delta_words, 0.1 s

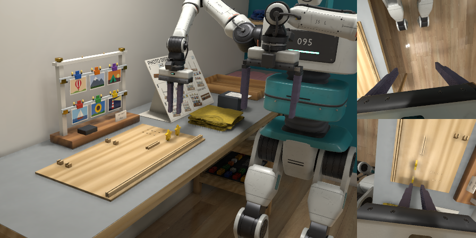R -1 461 1506, 0 100 1, -89 0 45, 26. L 259 311 1054, 0 100 0, 85 0 -53, 128. Base. Camera 574, 1 31 95, 100 -3 0

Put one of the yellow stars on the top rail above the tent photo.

R right 13 down 23 near 10 cw 3 B500500500
